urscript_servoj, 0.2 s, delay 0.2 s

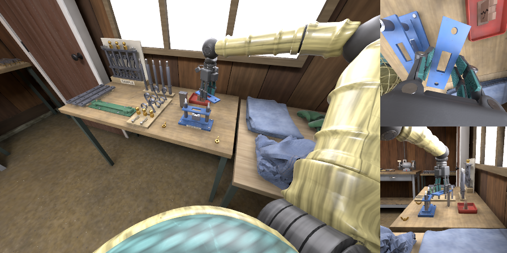R joints 141 51 40 102 -63 -80 16, 720 -373 154, 1 -1 -100, 31 -95 1, 50. Torso joints 459. Base. Head -21 42. Camera 128 -32 513, 69 -27 -67, -37 -93 0
servoj([2.4644, 0.8897, 0.7018, 1.7748, -1.0963, -1.3878, 0.2879])
rq_move(142)
set_torso([0.459])
set_base([0.000, 0.000, 0.0000])
set_head([-0.3746, 0.7386])

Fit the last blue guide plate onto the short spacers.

servoj([2.4826, 0.8666, 0.8076, 1.8787, -1.0514, -1.4301, -0.0170])
rq_move(173)
